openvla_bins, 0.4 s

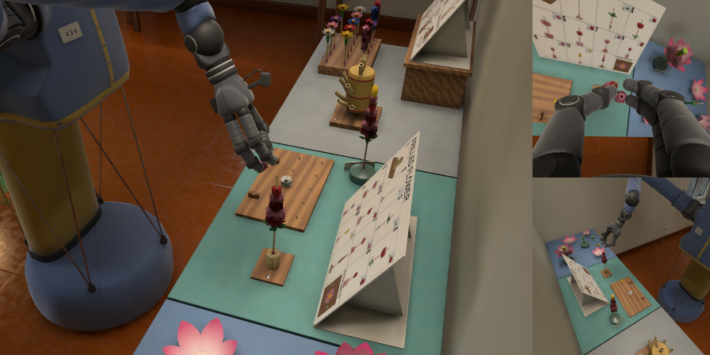R -3 -42 1122, 45 87 21, -23 34 -91, 10, tips 0 -18 176, 15 12 177, -15 18 178. Camera 981, 1 -79 -62

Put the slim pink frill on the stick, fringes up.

133 130 127 128 128 128 0 128 128 128 128 128 128 128 128 128
